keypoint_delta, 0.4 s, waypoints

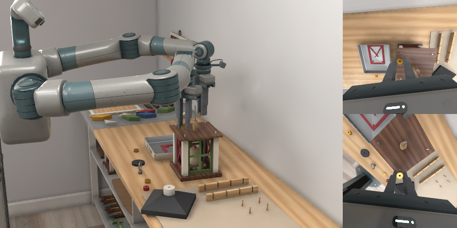R 44 688 1937, -1 100 -1, 85 0 -53, 22. L 124 682 2101, -1 100 0, 40 0 -92, 23. Base. Camera 918, 0 31 95, 100 1 0

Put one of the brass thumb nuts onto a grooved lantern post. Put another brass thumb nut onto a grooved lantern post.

R503516505521499488484499512 L513519496495499523512499482 B500500500
